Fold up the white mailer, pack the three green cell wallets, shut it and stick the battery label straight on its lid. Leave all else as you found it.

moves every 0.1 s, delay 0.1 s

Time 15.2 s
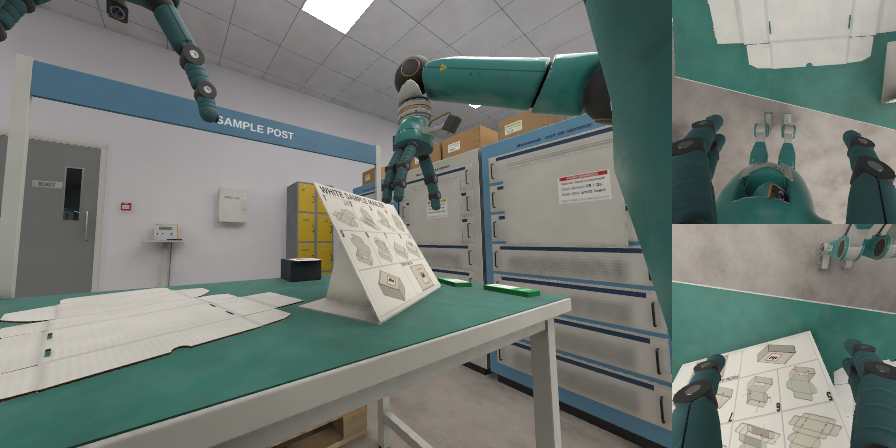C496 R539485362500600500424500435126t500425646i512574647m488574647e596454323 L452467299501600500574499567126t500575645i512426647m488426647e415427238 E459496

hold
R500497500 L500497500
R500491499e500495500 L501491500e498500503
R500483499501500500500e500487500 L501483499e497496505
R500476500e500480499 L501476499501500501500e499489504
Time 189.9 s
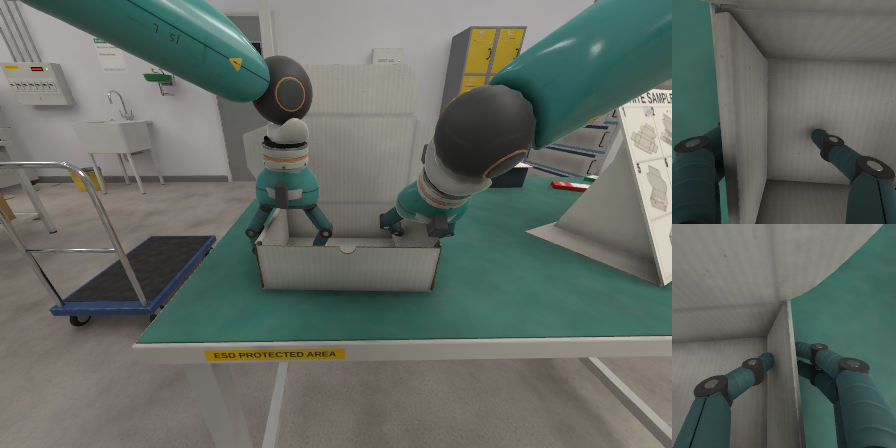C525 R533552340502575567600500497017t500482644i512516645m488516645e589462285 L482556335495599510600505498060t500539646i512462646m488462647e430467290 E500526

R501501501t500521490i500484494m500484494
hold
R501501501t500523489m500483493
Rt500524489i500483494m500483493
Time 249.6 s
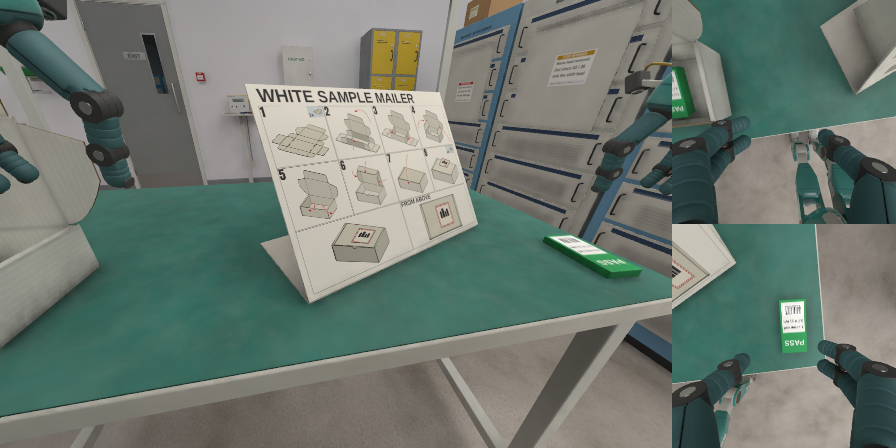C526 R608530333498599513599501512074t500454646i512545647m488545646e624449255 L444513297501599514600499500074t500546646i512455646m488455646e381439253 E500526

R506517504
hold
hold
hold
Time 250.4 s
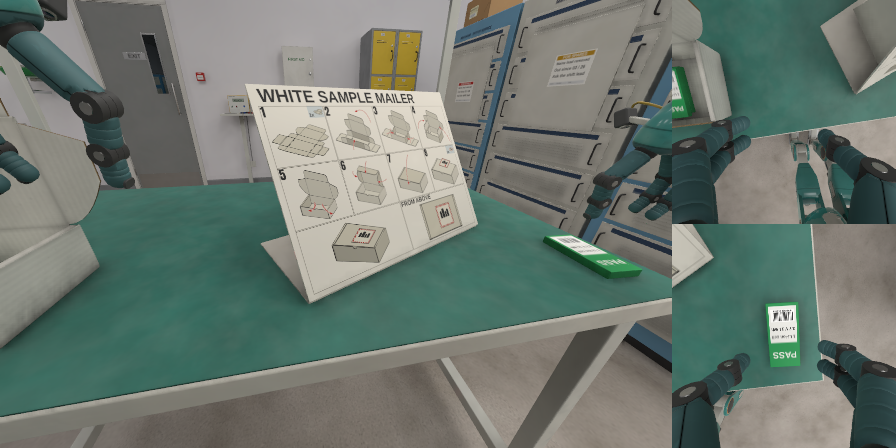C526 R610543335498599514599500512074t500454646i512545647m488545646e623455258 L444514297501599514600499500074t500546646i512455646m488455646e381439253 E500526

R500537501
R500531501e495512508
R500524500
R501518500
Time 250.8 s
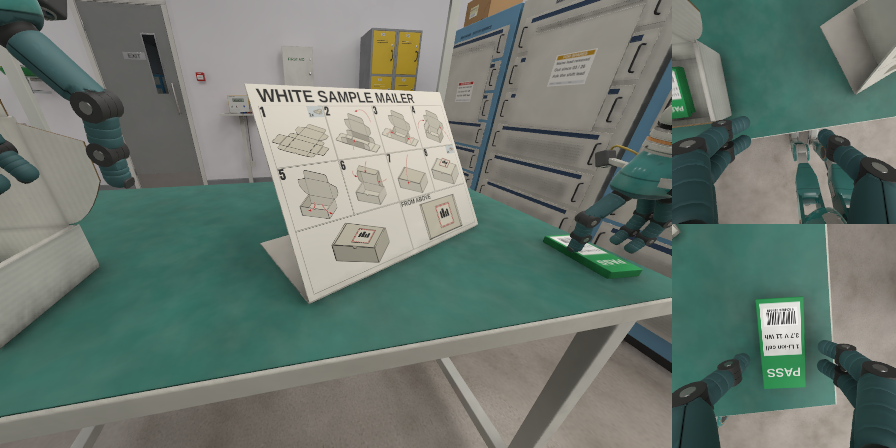C526 R610557335498599514599500512074t500454646i512545647m488545646e621461262 L444513297501599514600499500074t500546646i512455646m488455646e381439253 E500526

R500510500
R500503500
hold
Rm500500501
Rt500504500i500496500m500495501
Rt500512500i500488500m500487501
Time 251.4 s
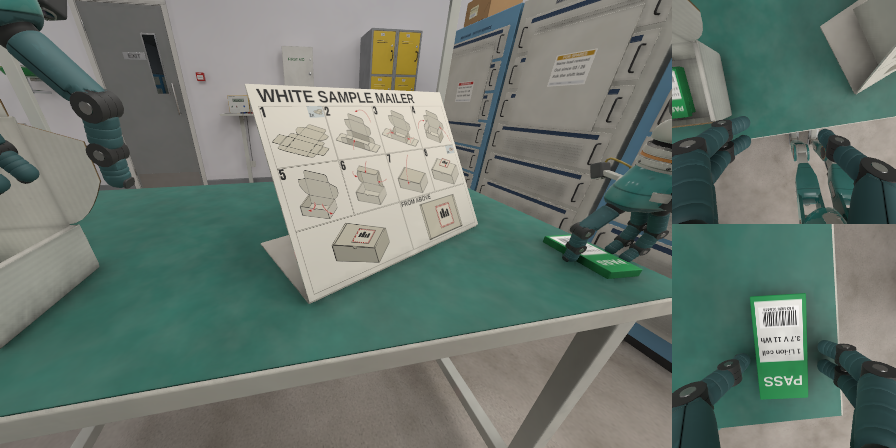C526 R610559335498599514599500512074t500454646i512545647m488545646e621462263 L444513297501599514600499500074t500546646i512455646m488455646e381439253 E500526

Rt500512500i500488500m500488500
Rt500512500i500488500m500488500
Rt500502500i500498500m500498500
Rt500507498i500495499m500495499
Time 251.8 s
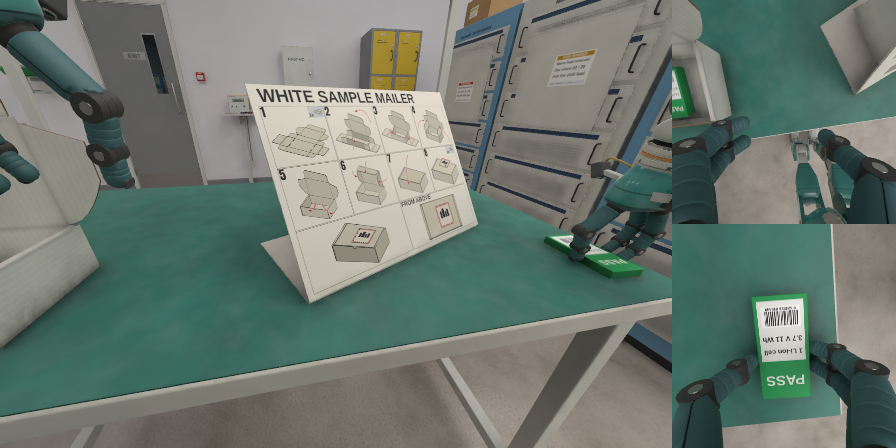C526 R611559335499599514599500512052t500465645i512534647m488535647e621462263 L444514297501599514600499500074t500546646i512455646m488455646e381439253 E500526

Rt500513497i500490498m500490498
Rt500517496i500487497m500488498
Rm500488498
Rt500517496i500486497m500486498
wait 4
R500491500
R499480500
R498466499
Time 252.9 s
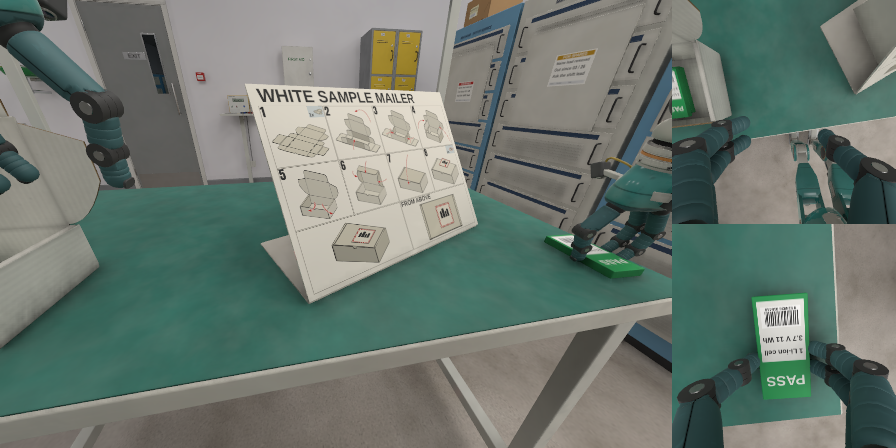C526 R610556335498599514599500512050t500466645i512534646m488534646e622460262 L444513297501599514600499500074t500546646i512455646m488455646e381439253 E500526

R494458496
R482454489500501500500
R467456482500502500500
R454467474500502500500e502475487
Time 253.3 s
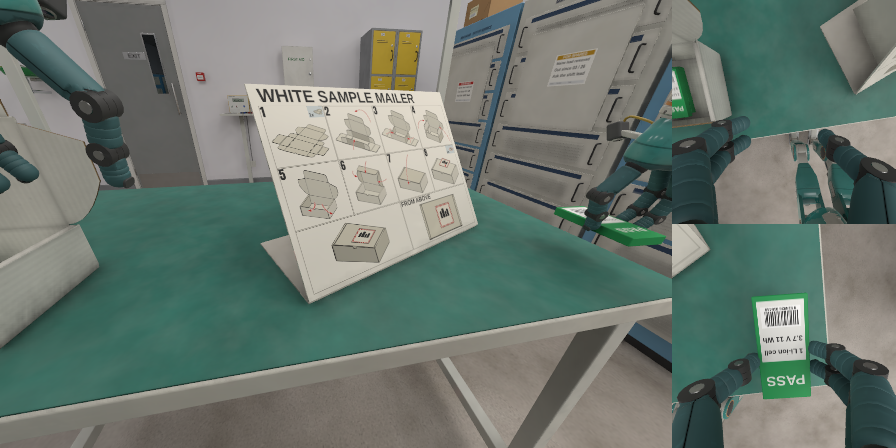C526 R605539331498599514599500511050t500466645i512534646m488534646e624450255 L444513297501599514600499500074t500546646i512455646m488455646e381439253 E500526

R445478469500503500500
R441484468499503500500
R441485468499503500500
R441485467500503500500
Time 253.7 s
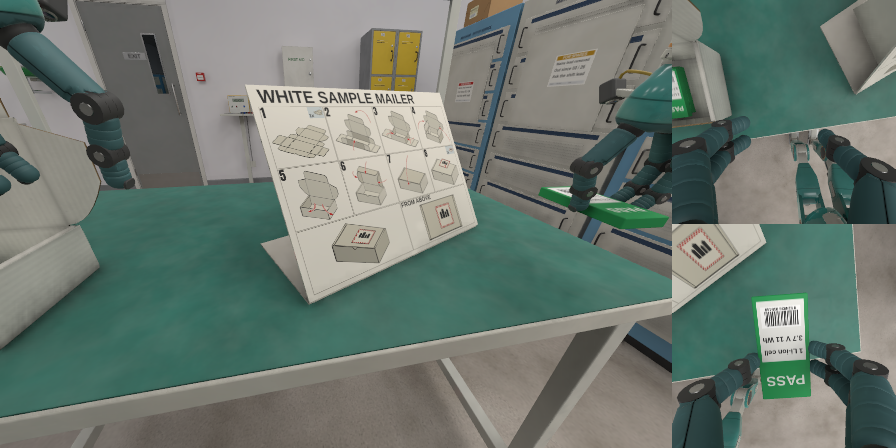C526 R581529318499599514600500507050t500466645i512533646m488534646e623443254 L444514297501599514600499500074t500546646i512455646m488455646e381439253 E500526

R442485467500504501500e487486510
R447486470e482485514
R454488475499502500500
R464491480499502500500
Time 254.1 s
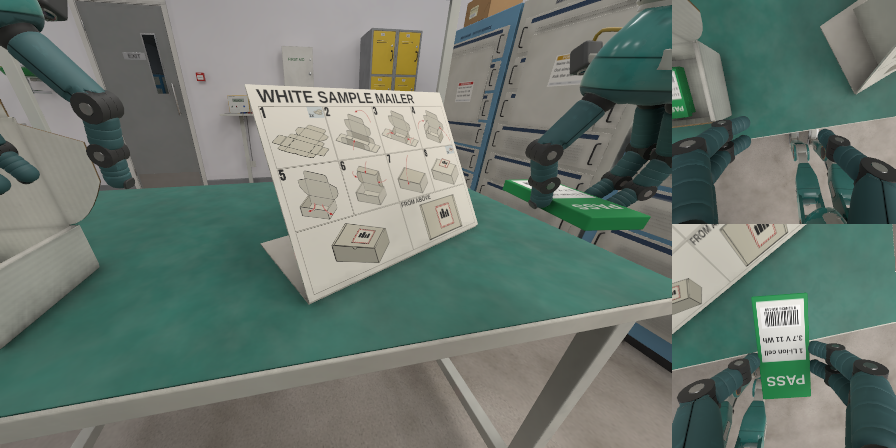C526 R558523305500599514600500503050t500466645i512533646m488534646e616437259 L444513297501599513600499500074t500546646i512455646m488455646e381439253 E500526

R474493486500502501500
R486497492
hold
hold
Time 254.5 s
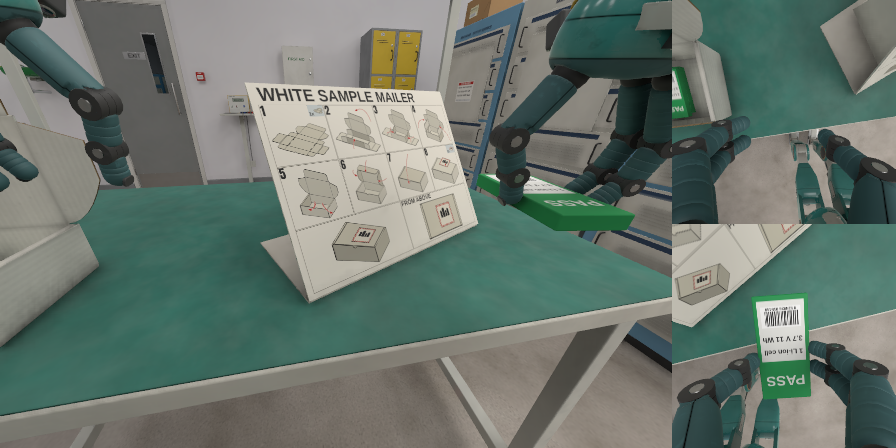C526 R548520299500599514600500501050t500466645i512533646m488534646e613435262 L444513297501599514600499500074t500546646i512455646m488455646e381439253 E500526

hold
R500500500
hold
B500502500
B499505501
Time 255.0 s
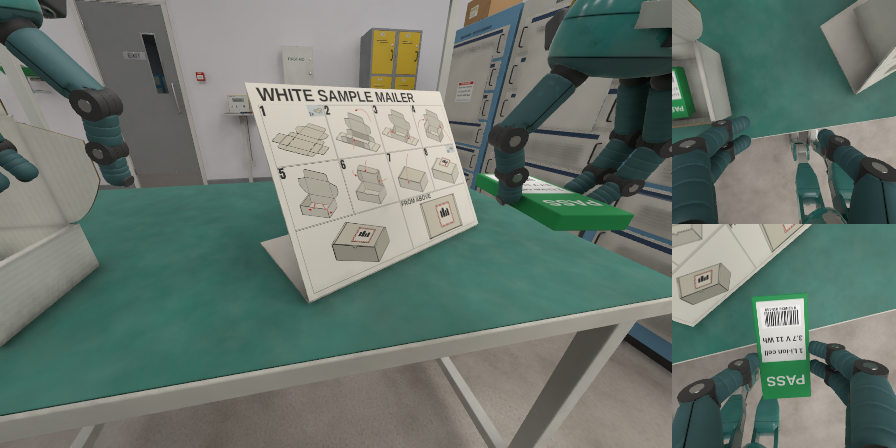C526 R548520299500599514600500501050t500466645i512533646m488534646e613436262 L444513297501599514600499500074t500546646i512455646m488455646e381439253 E500526

B498508502
B498511502
B497514503
B497517503
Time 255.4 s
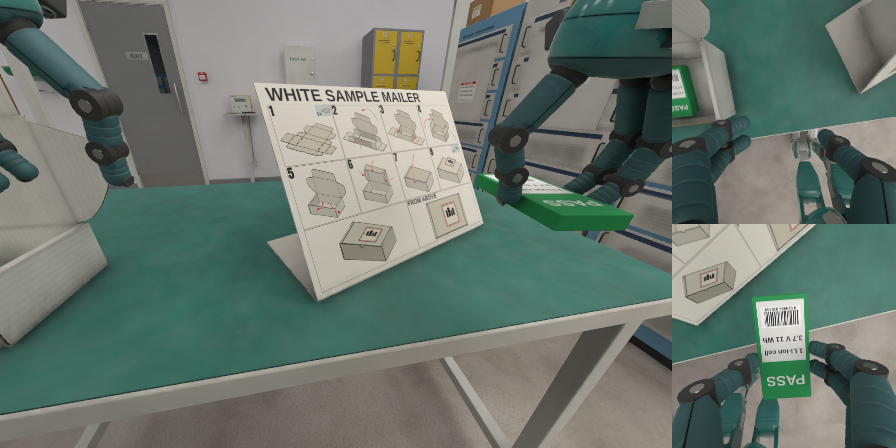C526 R548520299499599514600500501050t500466645i512533646m488534646e612436262 L444513297501599514600499500074t500546646i512455646m488455646e380439253 E500526

B496520504
B496523504
B495525505
B495527506
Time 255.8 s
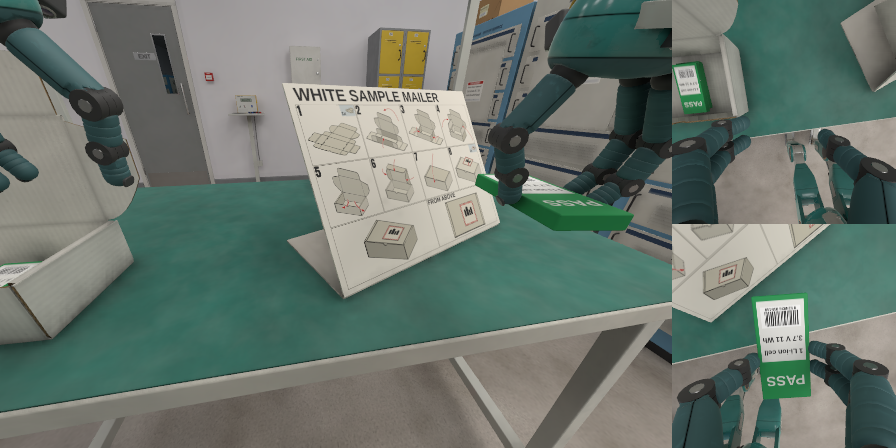C526 R548520299499599514600500501050t500466645i512533646m488534646e611436262 L444513297501599514600499500074t500546646i512455646m488455646e379439252 E500526

B494530506
B494532506
B493534507
B493536507
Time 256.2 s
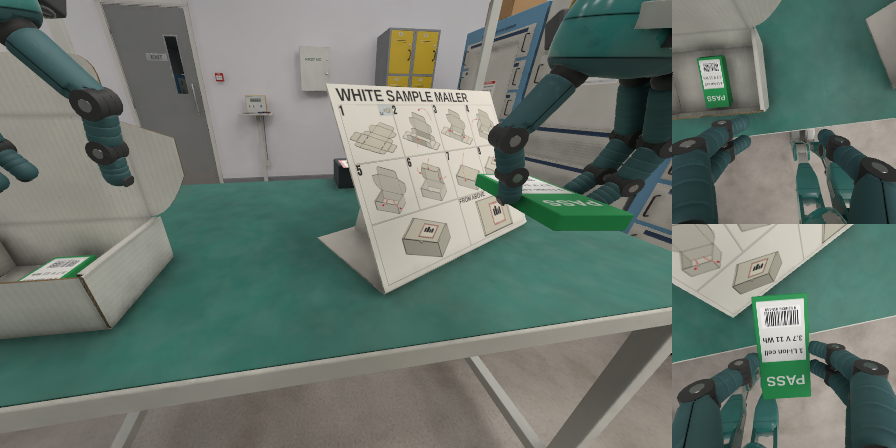C526 R548520299499599514600500501050t500466645i512533646m488534646e611436262 L444513297501599514600499500074t500546646i512455646m488455646e379439252 E500526

B493537507
B493538507
B492538508
B492539508
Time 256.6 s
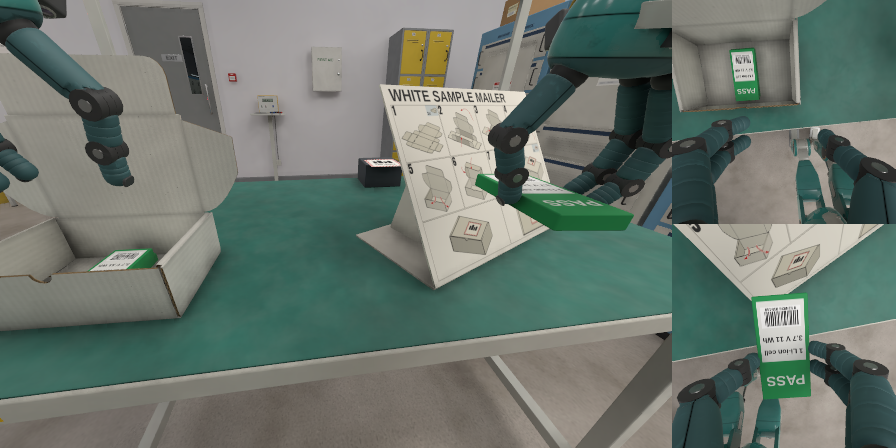C526 R548520299499599514600500501050t500466645i512533646m488534646e611436262 L444513297501599514600499500074t500546646i512455646m488455646e379439252 E500526

B492540508
B493540508
B493539508
B492539508
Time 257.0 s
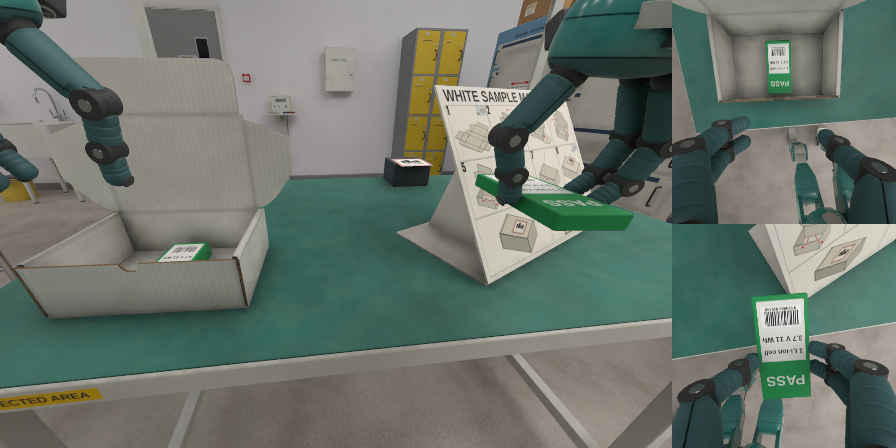C526 R548520299500599514600500501050t500466645i512533646m488534646e611436262 L444513297501599514600499500074t500546646i512455646m488455646e379439252 E500526

B492538508
B493537507
B493536507
B493535507
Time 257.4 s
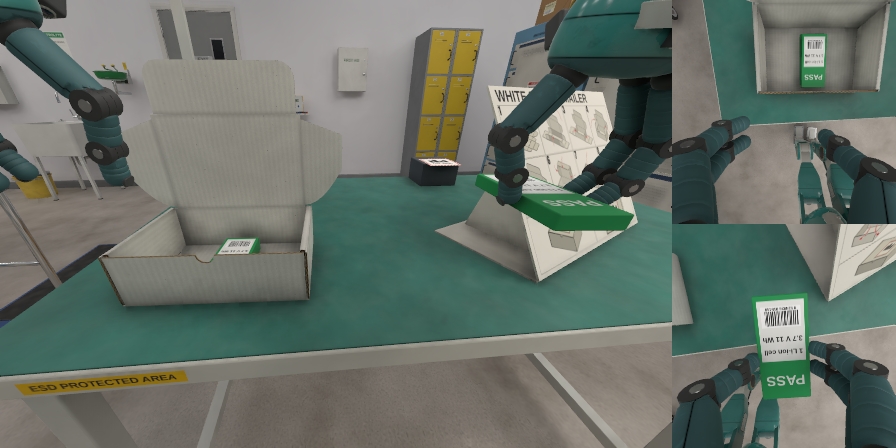C526 R548520299500599514600500501050t500466645i512533646m488534646e611436262 L444513297501599514600499500074t500546646i512455646m488455646e379439252 E500526

B494533507
B494531506
B494529505
B495527505
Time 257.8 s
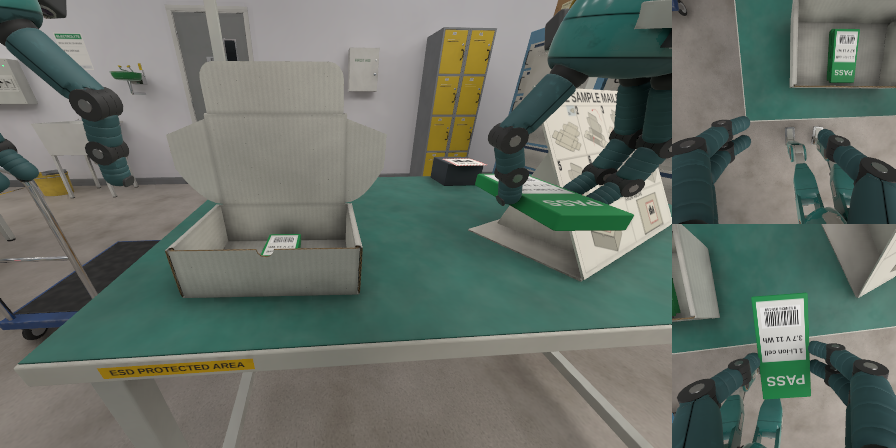C526 R548520299500599514600500501050t500466645i512533646m488534646e611436262 L444513297501599514600499500074t500546646i512455646m488455646e379439252 E500526

B496524505
B496521505
B496518504
B497516503
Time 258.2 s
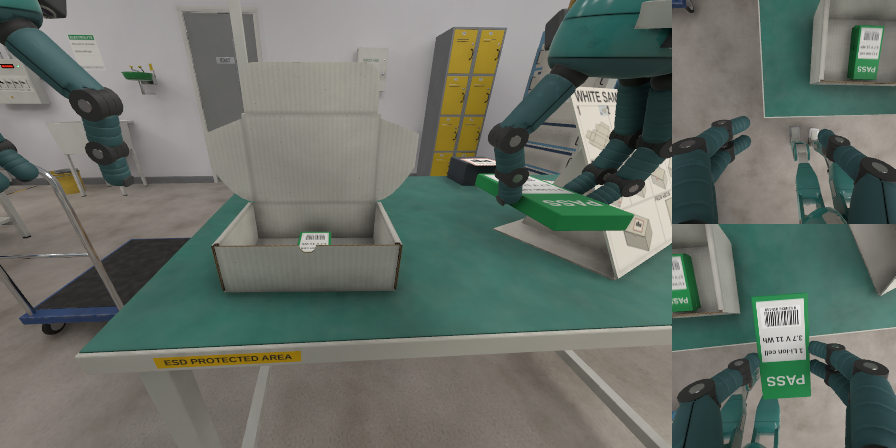C526 R548520299500599514600500501050t500466645i512533646m488534646e612436262 L444513297501599514600499500074t500546646i512455646m488455646e380439252 E500526

B498513502
B498509502
B499506501
hold
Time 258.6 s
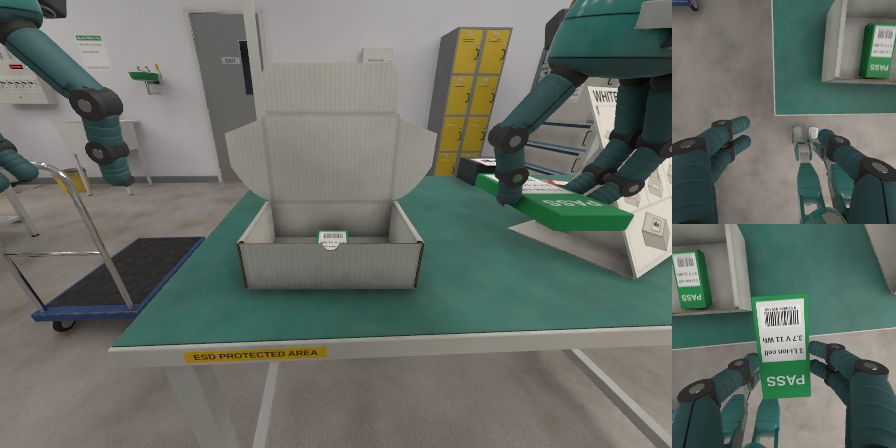C526 R548520299500599514600500501050t500466645i512533646m488534646e613436262 L444513297501599514600499500074t500546646i512455646m488455646e381439253 E500526

hold
hold
R491501506
R479501512
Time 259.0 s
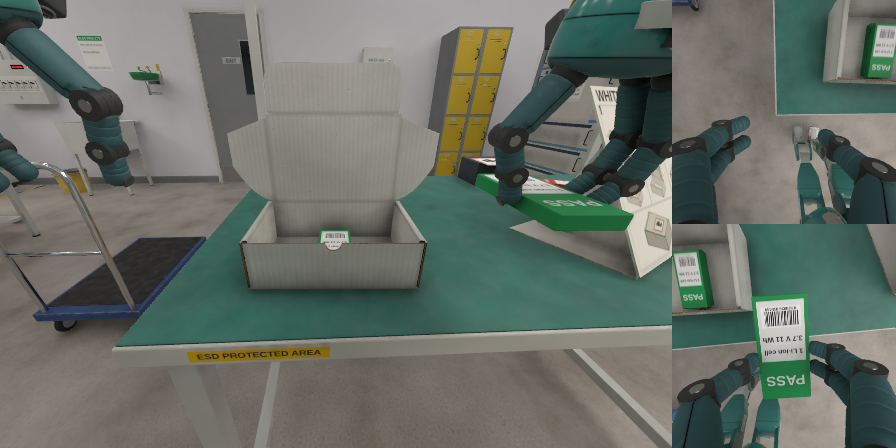C526 R548520300500599514600500501050t500466645i512533646m488534646e612436263 L444513297501599514600499500074t500546646i512455646m488455646e381439253 E500526

R468502519
R460503525
R453504530
R450504531e450505529
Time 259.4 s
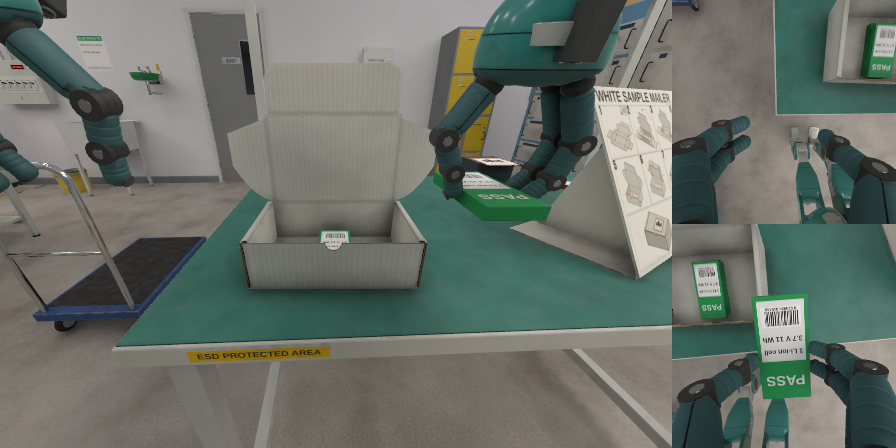C526 R533522309500599514600500501050t500466645i512533646m488534646e596437275 L444513297501599514600499500074t500546646i512455646m488455646e381439253 E500526

R448504532e447507526
R448503532e447511522
R451505531500499500500e450515518
R456506529e453515513
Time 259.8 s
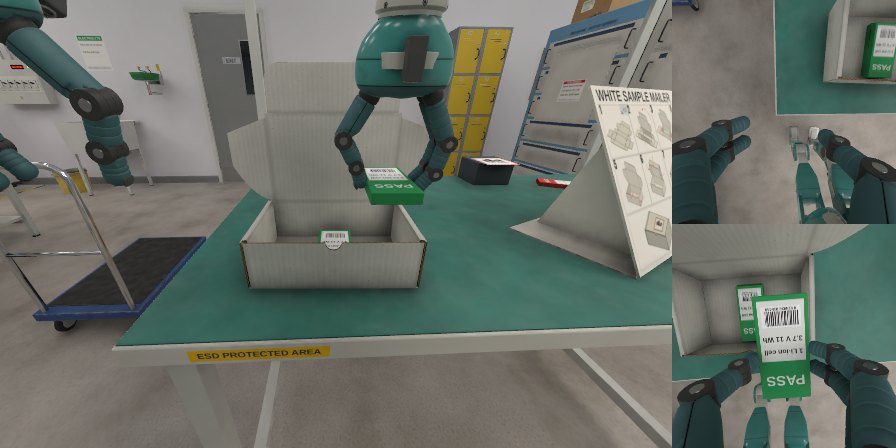C526 R511524322500599514600500501050t500466645i512533646m488534646e573442285 L444513297501599514600499500074t500546646i512455646m488455646e381439253 E500526

R470514523
R484517517
R495513509
R499504503
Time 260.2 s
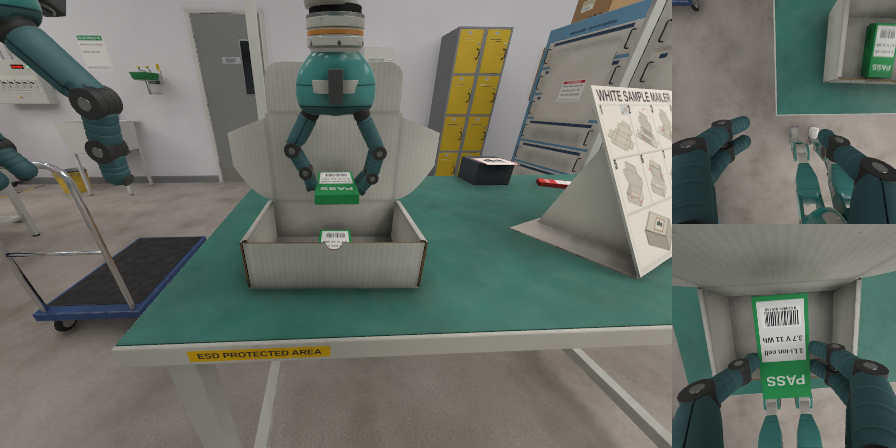C526 R500529331500599514600499502050t500466645i512533646m488534646e562448288 L444513297501599514600499500074t500546646i512455646m488455646e381439253 E500526

hold
hold
R501512501
R501525501
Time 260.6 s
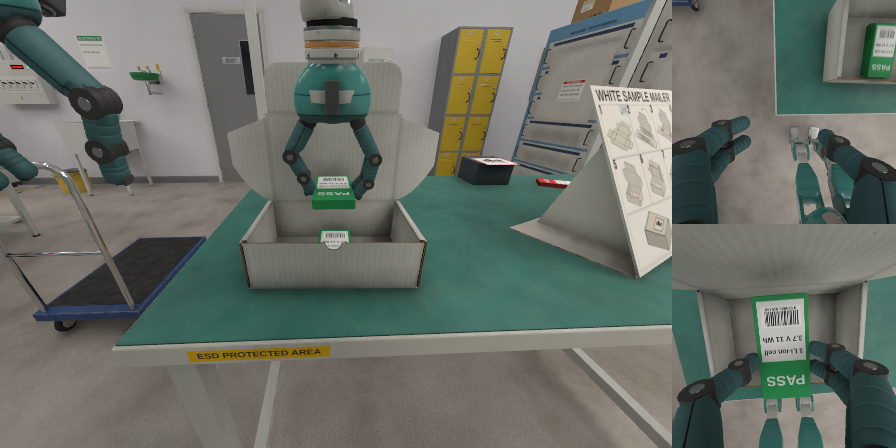C526 R500530332500599514600500502050t500466645i512533646m488534646e562449289 L444513297501599514600499500074t500546646i512455646m488455646e381439253 E500526

R501536501
R501537501
R500533500
R500524500
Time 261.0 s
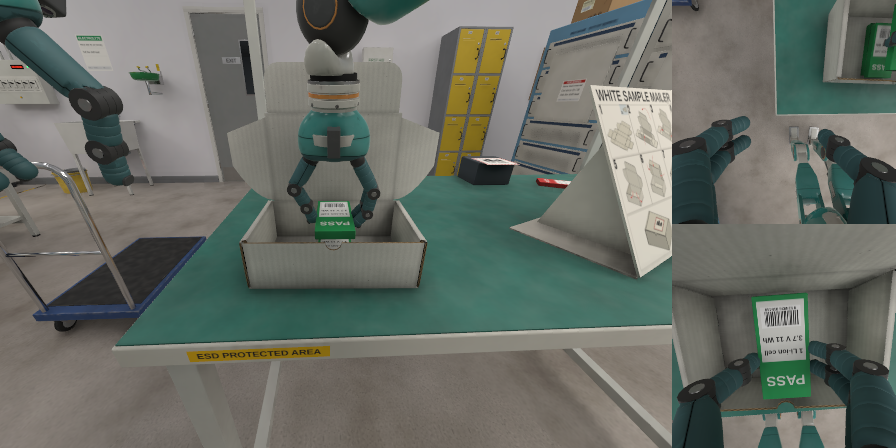C526 R500545332500599514600500502050t500466645i512533646m488534646e560458290 L444513297501599514600499500074t500546646i512455646m488455646e381439253 E500526

R500516500
R500510500
hold
R500501500
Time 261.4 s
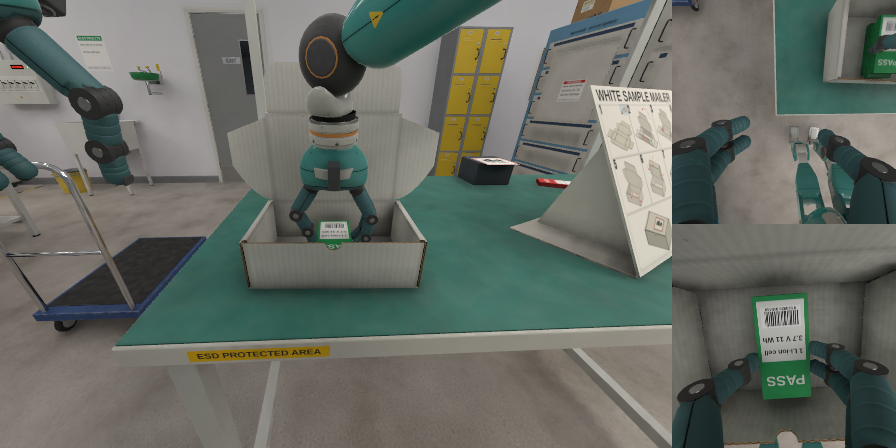C526 R500551332500599514600500502050t500466645i512533646m488534646e560461290 L444513297501599514600499500074t500546646i512455646m488455646e381439253 E500526

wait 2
Rt500509499i500493499m500493499
R501500500t500499500i500499500m500499500
R501494499t500498500i500502500m500501500
R500487499t500498500i500503500m500503500
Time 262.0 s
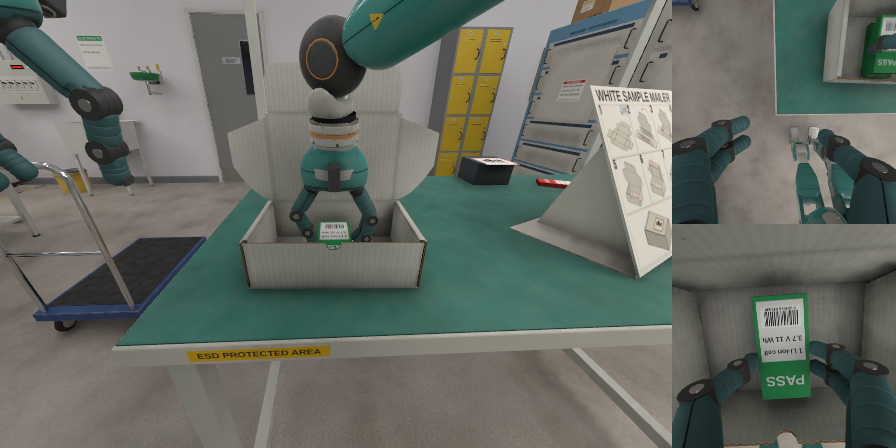C526 R500550332500599514600500502054t500464645i512534646m488535647e560460290 L444513297501599513600499500074t500546646i512455646m488455646e381439253 E500526

R499474498t500497500i500504500m500504500
R500465496t500493500i500508500m500508500
R500456495t500493500
R500454494e506471493
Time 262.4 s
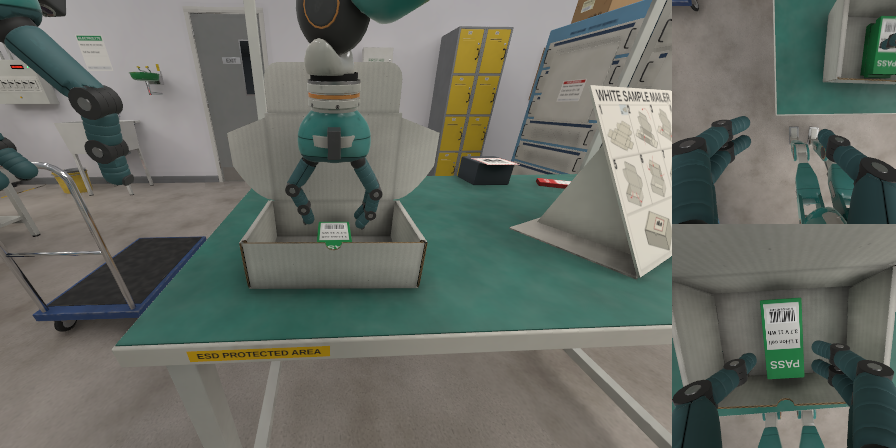C526 R500536330500599514600500502066t500458645i512541647m488541647e563452289 L444513297501599514600499500074t500546646i512455646m488455646e381439253 E500526

R500470496m500502500e503480495
R500489499
hold
R500499501
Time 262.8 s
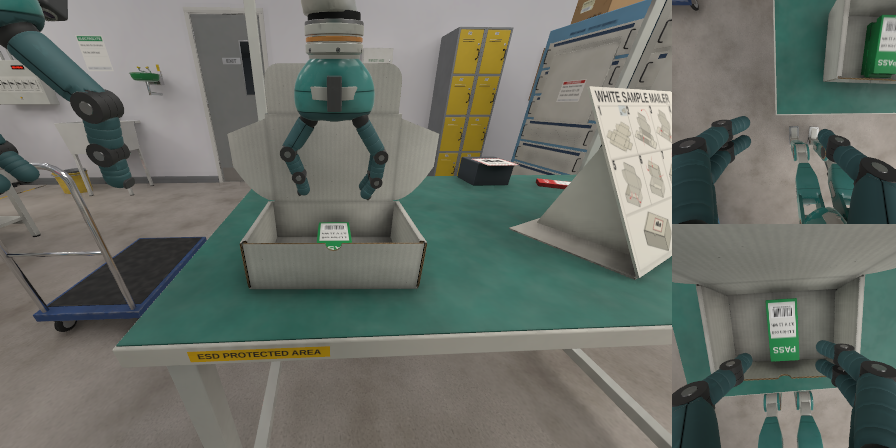C526 R500528330500599514600500502069t500456645i512543646m488543647e564447288 L444513297501599513600499500074t500546646i512455646m488455646e381439253 E500526

hold
hold
R509494500501495501500t500509500i500491500m500492500 L501498508502505499500t500492500i500509500m500509500
R519487501503488502500t500512500i500488500m500488500 L503495517503512498500t500488500i500512500m500512500
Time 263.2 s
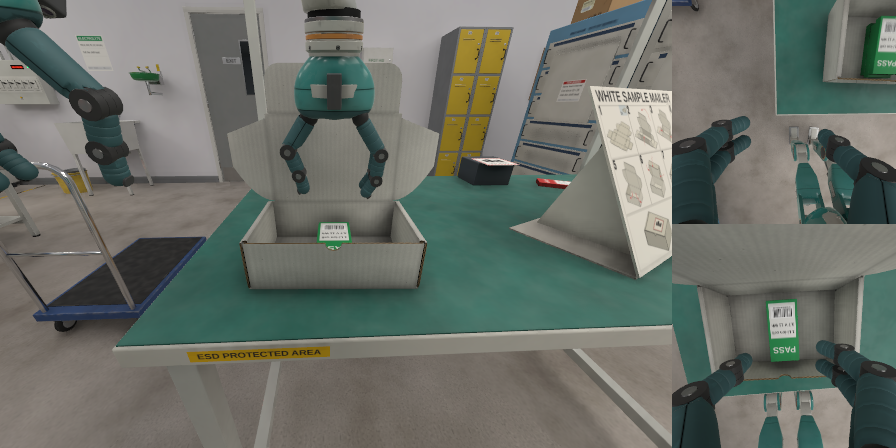C526 R502527330499599515600500504067t500458646i512542646m488542647e566446288 L444513298502599515600499497072t500545646i512456647m488457646e381439253 E500526

R531478502505482503500t500512500i500488500m500488500 L506492526505518498500t500489500i500512500m500512500
R539473502507477503500t500512500i500488500m500488500 L507490534507523497500t500488500i500512500m500512500
R547467502508471504500t500503500i500498500m500498500 L508487542508528496500t500488500i500512500m500512500
R551465503508467504500t500514497i500489498m500489498 L509486547509531496500t500495499i500503500m500503500
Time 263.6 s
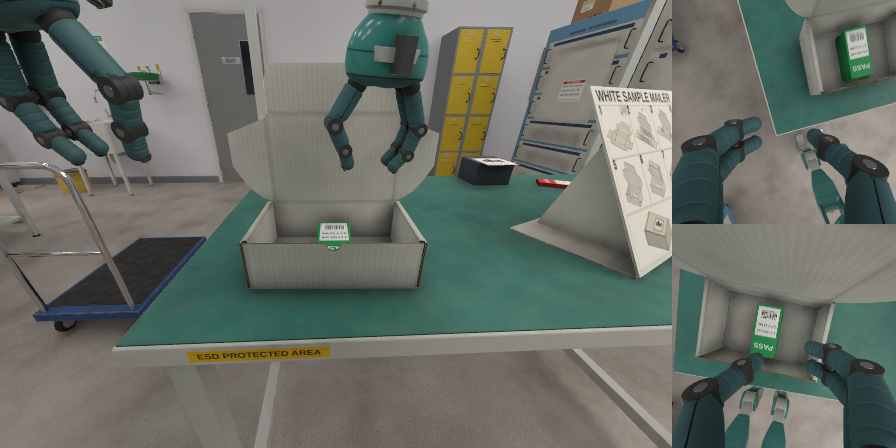C526 R517516331488597522593503538040t500471646i512528647m488529647e588441281 L447508313512597521593496464041t500530646i512472647m488472646e382441255 E500526

R549467509509466504500t500504500i500495500m500495500e555498471 L509486550510533496500t500484495i500512497m500512497e509505514
R544472517509466504500e542504476 L509485551510534496500t500497499i500502500m500501500e511506516
R535477527509466504500t500507498i500495499m500494499e526512486 L508485552510534495500t500487497i500510498m500510498e513511521
R528483535509466504500t500499500i500500501m500499500e512518498 L508486551510534495500t500504502i500499501m500499501e517515524
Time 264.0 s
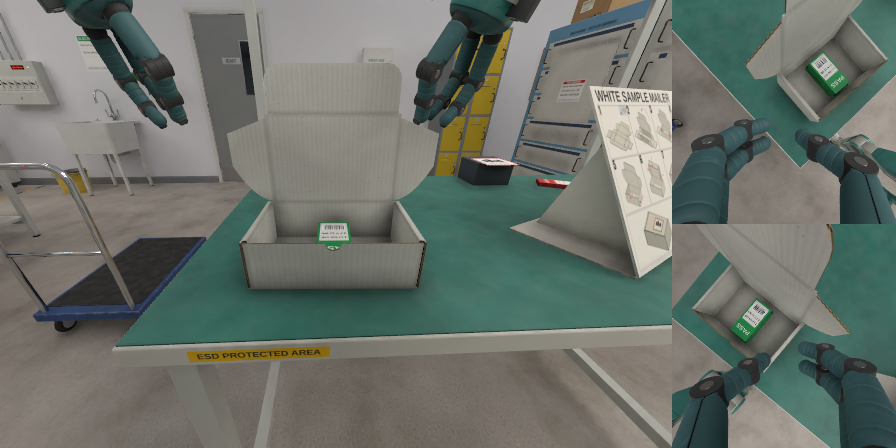C526 R535503338470592524563500578028t500477645i512522646m488523646e607443271 L451502335530592524565499424025t500520644i512478646m488478645e387444263 E500526

R521487539509467504500e499519507 L508487548510532496500t500495499i500504499m500504499
R517493536508471504500i500502501 L508491543509528497500t500506502i500496501m500497501
R512504527506479503500t500498501 L505502531507520497500i500497501m500497501
R507515517504486502500 L502513519505513498500
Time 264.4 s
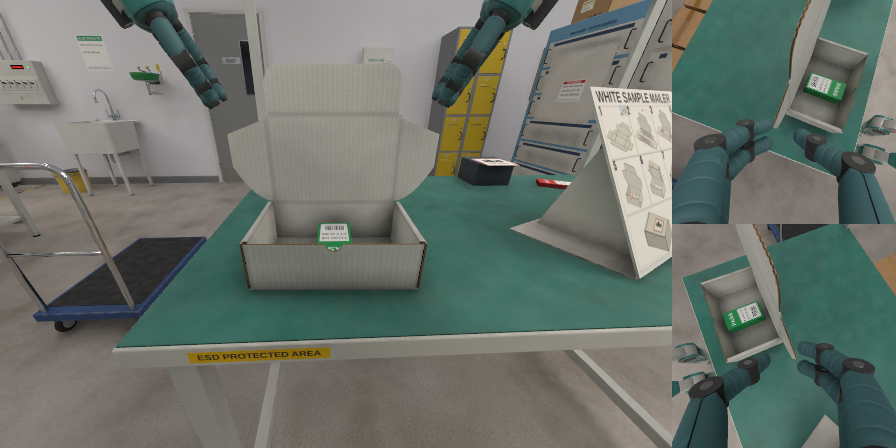C526 R543501352455588519527494596029t500476645i512523647m488522646e604452275 L455499352544588519530506405026t500522645i512478646m488479646e397451274 E500526

R502512508 L500511509
R501504503501498500500 L500504503
hold
L500500500500500500500
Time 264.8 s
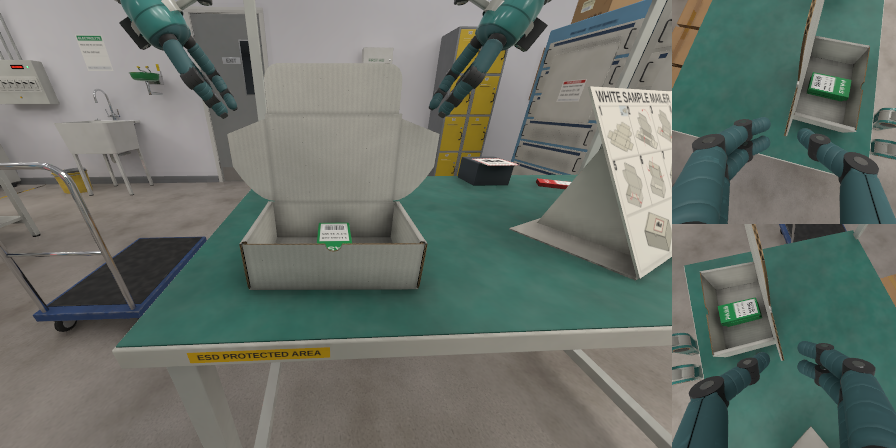C526 R543504355453587517521492597030t500476645i512523647m488522646e603454277 L455502354546587519525509403029t500523645i512477646m488477646e398454275 E500526

hold
R500500500
hold
Le499506501
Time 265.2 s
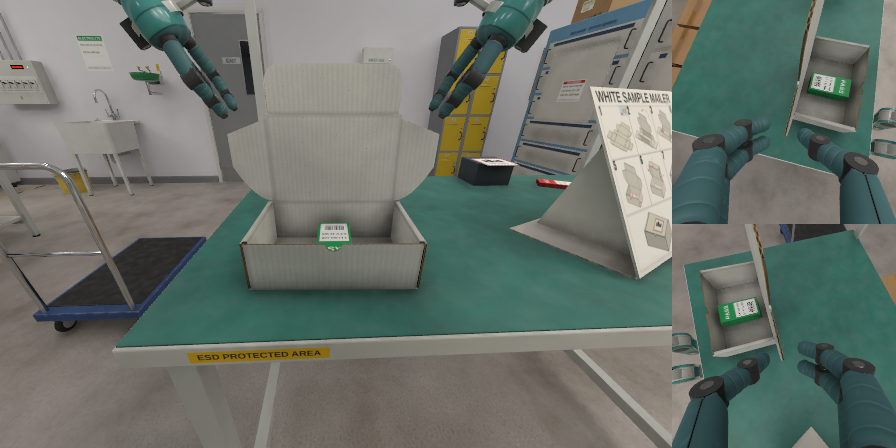C526 R543504355454587517521492597030t500476645i512523647m488522646e603454277 L455502354546587519524508403029t500523645i512477646m488477646e398454275 E500526

Le498513502
Le498517502
Le499517502
L501499500e500517502
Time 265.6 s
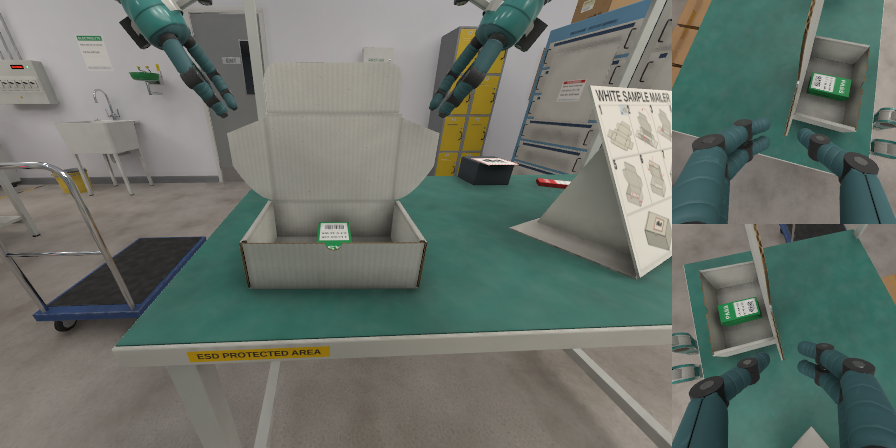C526 R543503355454587518522492597030t500476645i512523647m488522646e603454277 L455501354546587519524508403029t500523645i512477646m488477646e397460276 E500526

Le501518503
Le502518503
hold
hold
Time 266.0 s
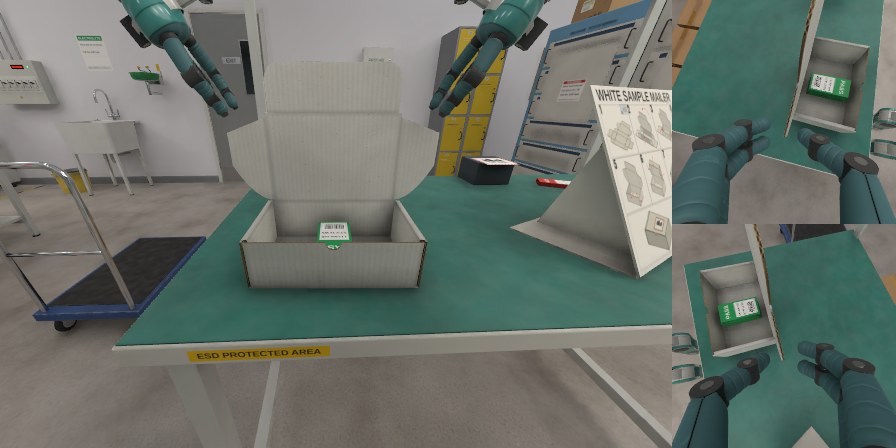C526 R543503355454587518522492597030t500476645i512523647m488522646e603454277 L455501354545587519525508403029t500523645i512477646m488477646e398466277 E500526

L500500500
hold
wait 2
Re500505501
Re501512502
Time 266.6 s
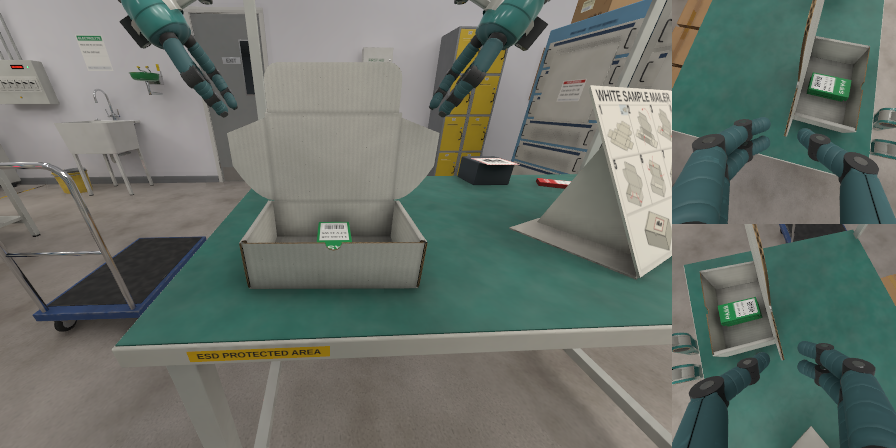C526 R543503355454587517521492597030t500476645i512523647m488522646e603455277 L455501354545587519524508403029t500523645i512477646m488477646e398466277 E500526

Re501516502
Re500517502
Re500516502 Le501503500
Re499517503
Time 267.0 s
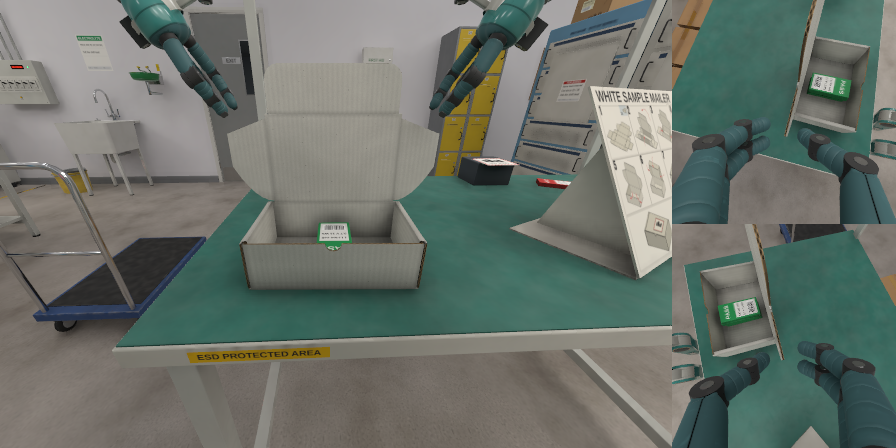C526 R543503355453587518521492597030t500476646i512523647m488522646e604462278 L455501354546587519524508403029t500523645i512477646m488477646e398467277 E500526

R501501500500500499500
hold
R500499500
hold
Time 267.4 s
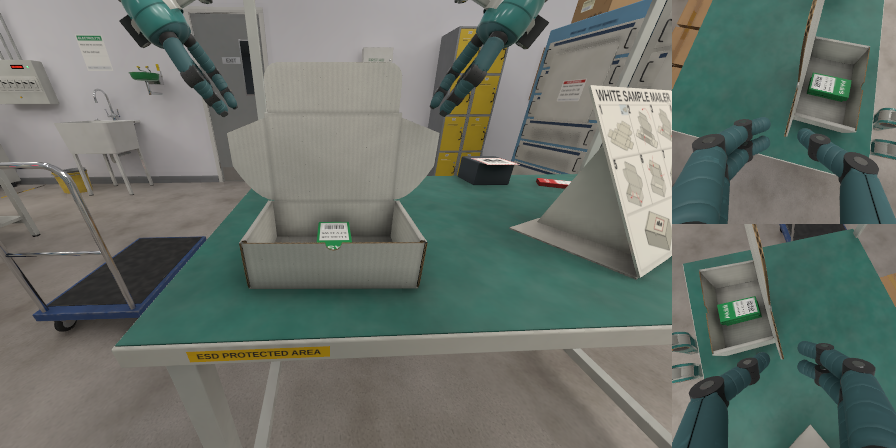C526 R543503355454587518521492597030t500476646i512523647m488522646e604464278 L455501354545587519524508403029t500523645i512477646m488477646e398467277 E500526

hold
hold
R494510501499500500500 L505510500
R488521502499501500500 L511521499499500500500
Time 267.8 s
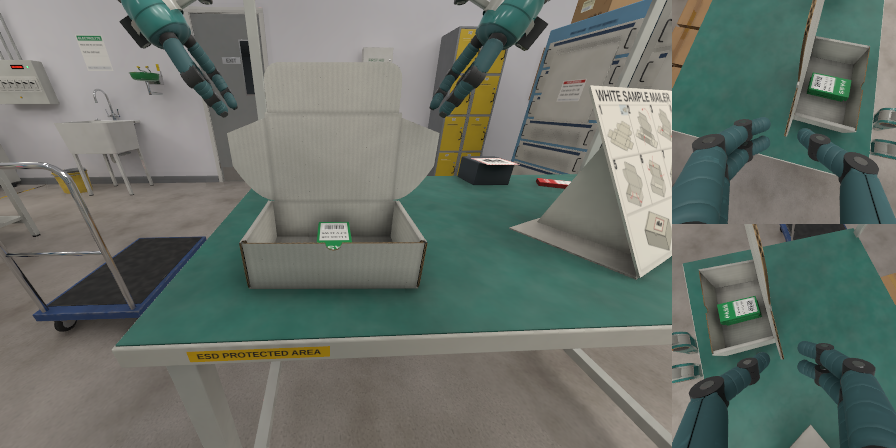C526 R543505355454587517521492597030t500476646i512523647m488522646e603465278 L456503354545587519524508403029t500523645i512477646m488477646e398468277 E500526

R485527503498501500500 L513527499498500500500
R486522504498501500500 L512524500498499500500
R491514502 L507515500
hold
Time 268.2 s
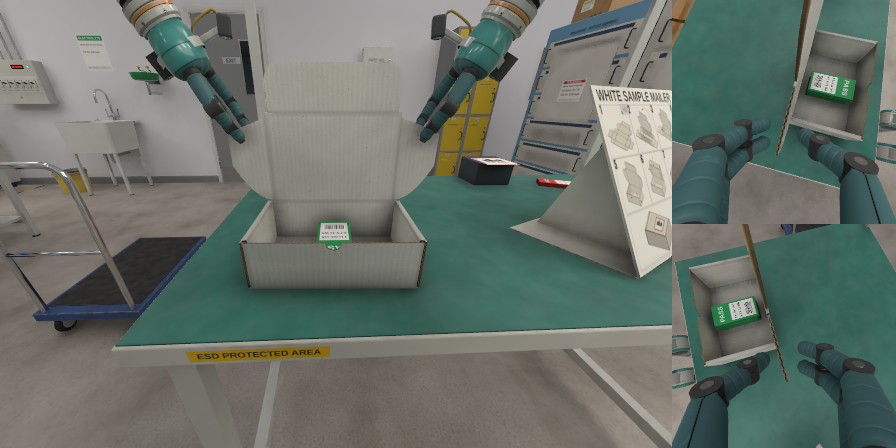C526 R537514356454588515523495597030t500476646i512523647m488522646e599469281 L460512354545588517525506403029t500523645i512477646m488477646e400472278 E500526

hold
hold
Rt500504500i500495500m500497500 Lt500497500i500504500m500503500
Rt500505500m500496500 L501500500t500496500i500505500m500504500
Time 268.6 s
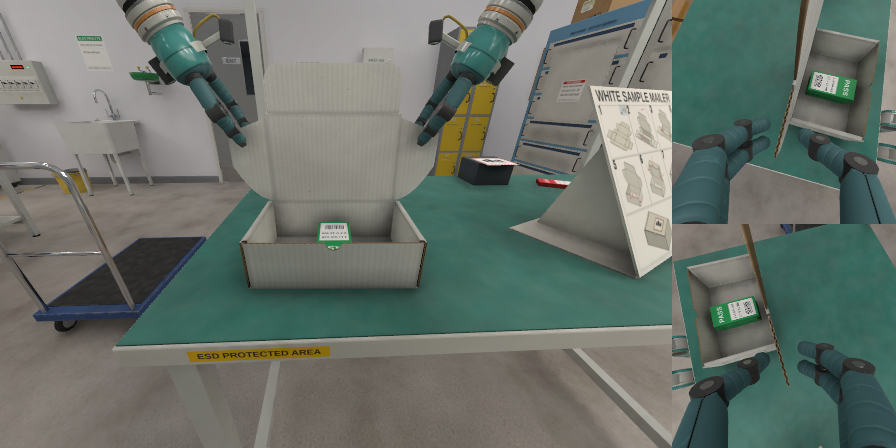C526 R537514356454588516523494597028t500476646i512522647m488522646e599469281 L460512354545588517525506403029t500523645i512478646m488477646e400472278 E500526

R500500500t500505500i500495500m500496500 Lt500496500m500504500
Rt500505500i500494500m500496500 L500500500500501500500t500496500i500505500m500504500
Rt500505500i500494500m500496500 L500500500t500496500i500505500m500504500
Rt500505500i500494500m500496500 Lt500496500i500505500m500504500
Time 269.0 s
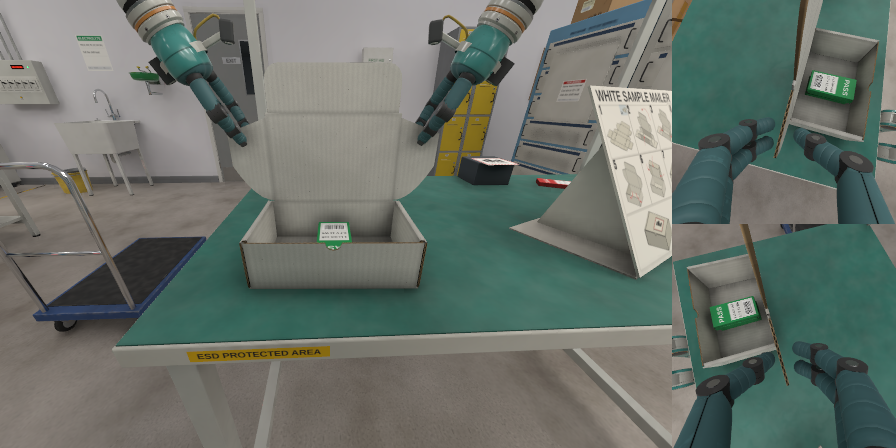C526 R537514356454588516523494597016t500483645i512515647m488517646e599469281 L460512354545588517524506403018t500518645i512484647m488482646e400472279 E500526

Rt500505500i500494500m500496500 Lt500496500i500505500m500504500
Rt500505500i500494500m500496500 Lt500496500i500505500m500504500
Rt500505500i500494500m500496500 Lt500496500i500505500m500504500
Rt500503500i500494500m500496500 Lt500496500i500505500m500504500
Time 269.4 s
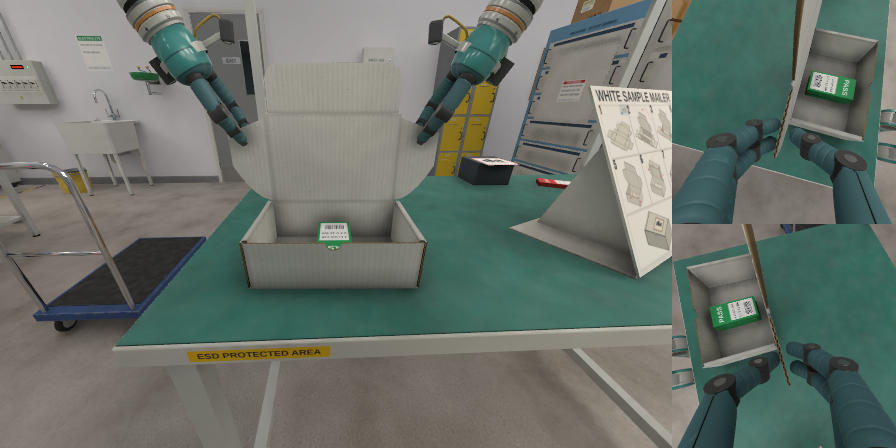C526 R537514356454588516523494597005t500488646i512509647m488513646e599469281 L460512354545588517524506403008t500513645i512489647m488486646e400472279 E500526

Rt500499500m500496501 Lt500496500i500505500m500505500
Rm500495500 Lt500496500i500505500m500505500
Rm500495500 Lt500496500m500505500
Rt500503499i500498499m500498499 Lt500499499i500502499m500501499
